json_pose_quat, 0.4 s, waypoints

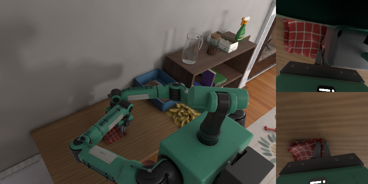R 682 17 14, 1 11 -99, 1 -99 -11, 11. L 577 24 14, 0 10 -99, -1 -99 -10, 4. Base. Camera -177 554 1158, 57 -49 -66, -62 -78 4
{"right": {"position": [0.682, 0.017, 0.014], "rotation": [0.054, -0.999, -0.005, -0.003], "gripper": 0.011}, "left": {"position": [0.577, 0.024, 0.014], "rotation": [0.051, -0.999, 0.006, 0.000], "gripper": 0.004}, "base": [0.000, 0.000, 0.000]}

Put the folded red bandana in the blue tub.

{"right": {"position": [0.683, 0.058, 0.163], "rotation": [0.004, -1.000, -0.002, 0.008], "gripper": 0.007}, "left": {"position": [0.578, 0.065, 0.161], "rotation": [0.002, -1.000, 0.002, -0.031]}}
